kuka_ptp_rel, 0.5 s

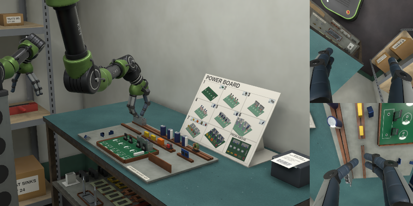R joints -21 11 83 -24 -61 -140, 573 -77 107, 0 0 -100, -97 23 0, 13, tips 0 -15 145, 12 14 147, -12 15 147. L joints 25 -13 120 -41 -100 -105, 324 412 175, 0 0 -100, -35 94 0, 126, tips 0 75 145, 12 -74 147, -12 -74 147. Torso joints 786. Base. Camera -685 -1256 654, 73 63 -28, 65 -76 0

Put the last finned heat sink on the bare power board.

R: PTP_REL {A1 -3.68, A2 13.94, A3 -23.24, A4 -5.65, A5 5.96, A6 9.58}
R: GRIP(12.5)
L: PTP_REL {A1 0.02, A2 -0.13, A3 0.18, A4 0.01, A5 0.01, A6 -0.02}
